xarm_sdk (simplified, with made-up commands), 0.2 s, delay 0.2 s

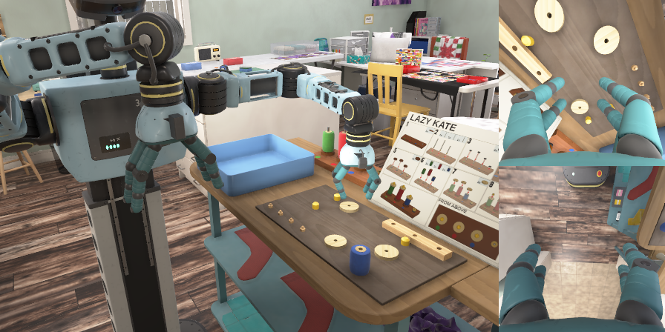R 508 -43 1154, 0 0 -100, 0 100 0, 112, tips 19 -66 131, 19 66 131, -19 66 131, -19 -66 131. L 381 488 943, -1 0 -100, -61 -79 0, 48, tips 19 31 131, 19 -32 132, -19 -32 131, -19 32 131. Base. Camera 1049 -229 1408, -80 48 -37, 53 85 -5
right.set_servo_cartesian([508.4, -43.0, 1154.0, -179.8, -0.1, 180.0])
right.set_gripper_position(850)
right.move_thumb(18.6, -65.8, 131.2)
right.move_index(18.6, 65.7, 131.2)
right.move_middle(-18.6, 65.7, 131.2)
right.move_ring(-18.6, -65.7, 131.2)
left.set_servo_cartesian([380.6, 488.4, 943.0, 179.8, 0.6, -37.7])
left.set_gripper_position(362)
left.move_thumb(19.0, 31.5, 131.4)
left.move_index(18.6, -32.3, 131.5)
left.move_middle(-18.6, -32.0, 131.4)
left.move_ring(-18.6, 32.1, 131.3)
base.move(0.0, 0.0, 0.0)

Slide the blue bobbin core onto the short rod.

right.set_servo_cartesian([508.3, -43.1, 1154.0, -179.9, -0.1, 180.0])
left.set_servo_cartesian([470.5, 409.8, 928.1, 180.0, 0.1, -37.8])
left.move_thumb(19.0, 31.7, 131.4)
left.move_index(18.6, -32.2, 131.6)
left.move_middle(-18.6, -32.4, 131.4)
left.move_ring(-18.6, 32.5, 131.4)
base.move(0.0, -0.1, 0.0)
